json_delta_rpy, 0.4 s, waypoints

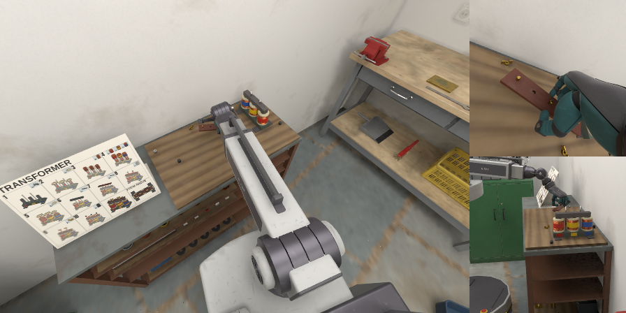R 690 10 106, 0 1 -100, 98 -20 0, 13, tips 17 23 105, 17 72 105, 7 32 71, -8 28 65, -17 30 57. Base. Camera 22 149 837, 54 -18 -82, -32 -95 0

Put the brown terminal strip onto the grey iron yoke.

{"arm": {"position": {"x": 34.9, "y": -85.4, "z": 40.0}, "rotation": {"roll": -0.6, "pitch": -0.3, "yaw": -16.5}, "grip": 0.00, "thumb": {"thumb_x": 0.7, "thumb_y": 9.0, "thumb_z": -3.1}, "index": {"index_x": 1.0, "index_y": -8.0, "index_z": -2.0}, "middle": {"middle_x": 0.0, "middle_y": 1.0, "middle_z": -1.0}, "ring": {"ring_x": -0.1, "ring_y": 0.0, "ring_z": -1.2}, "little": {"little_x": 0.5, "little_y": 0.2, "little_z": 0.7}}, "base": {"forward": 0.2, "left": 0.2, "turn_left": 0.0}}
